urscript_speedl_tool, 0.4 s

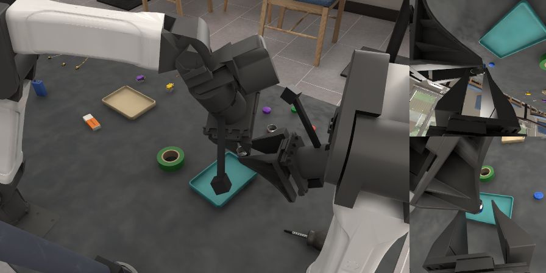R 63 461 462, -82 48 32, 38 3 92, 45. L 51 454 460, 35 83 43, -91 21 35, 23. Camera 580, -3 67 74, 100 4 0

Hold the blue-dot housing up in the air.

speedl(in_tool([0.001, -0.001, 0.003, 0.00, 0.00, 0.01]), a=5) # right
rq_move(146) # right
speedl(in_tool([0.000, 0.000, 0.000, 0.00, 0.00, 0.00]), a=5) # left
rq_move(193) # left
